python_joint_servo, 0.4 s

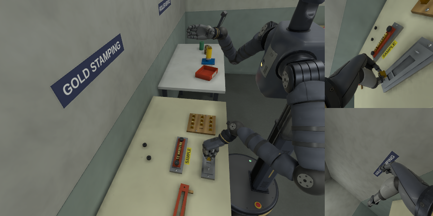R joints 24 39 -9 140 58 -33 95, 433 -82 1457, 5 98 17, 98 -9 20, 96, tips 15 -12 123, 21 106 124, 4 106 125, -13 107 122, -28 104 102. L joints -11 50 -40 128 -15 -76 53, 338 280 928, 1 34 -94, -100 2 0, 4, tips 15 -33 124, 16 -59 125, 6 -45 62, -10 -43 56, -22 -42 51. Torso joints 891. Base. Camera 396 820 1726, 23 -73 -65, -97 -23 -9
right.servo_j([0.414, 0.683, -0.158, 2.443, 1.010, -0.579, 1.666])
right.gripper.move(0.096)
right.move_thumb(0.015, -0.012, 0.123)
right.move_index(0.021, 0.106, 0.124)
right.move_middle(0.004, 0.106, 0.125)
right.move_ring(-0.013, 0.107, 0.122)
right.move_little(-0.028, 0.104, 0.102)
left.servo_j([-0.198, 0.866, -0.696, 2.226, -0.259, -1.326, 0.922])
left.gripper.move(0.004)
left.move_thumb(0.015, -0.033, 0.124)
left.move_index(0.016, -0.059, 0.125)
left.move_middle(0.006, -0.045, 0.062)
left.move_ring(-0.010, -0.043, 0.056)
left.move_little(-0.022, -0.042, 0.051)
torso.move(0.891)
base.move(0.000, 0.000, 0.000)

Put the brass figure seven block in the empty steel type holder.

right.servo_j([0.414, 0.682, -0.159, 2.443, 1.008, -0.580, 1.667])
left.servo_j([-0.222, 0.893, -0.683, 2.206, -0.260, -1.285, 0.945])
left.gripper.move(0.000)
left.move_thumb(0.016, -0.043, 0.120)
left.move_index(0.017, -0.049, 0.122)
left.move_ring(-0.010, -0.043, 0.055)
left.move_little(-0.021, -0.042, 0.051)
